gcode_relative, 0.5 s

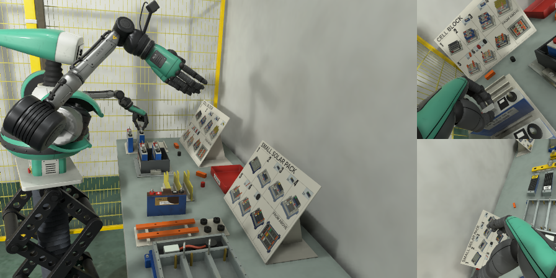R 335 -404 569, 90 24 -36, 8 -91 -41, 96, tips 15 -12 123, 21 106 124, 4 106 125, -13 107 122, -28 104 102. L 518 444 126, 6 -2 -100, -95 29 -7, 7, tips 15 -35 124, 24 -57 125, 5 -57 125, -10 -40 61, -21 -40 55. Base. Camera -162 -1240 700, 53 78 -33, 84 -54 7

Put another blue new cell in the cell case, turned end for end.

T2 G91 G1 X-7.8 Y-33.0 Z87.4 A0.1 B0.3 C-22.3 S0.0
T2 M100 (ring) 0.1 -1.0 -3.1
T2 M100 (little) -0.9 -1.0 -3.7
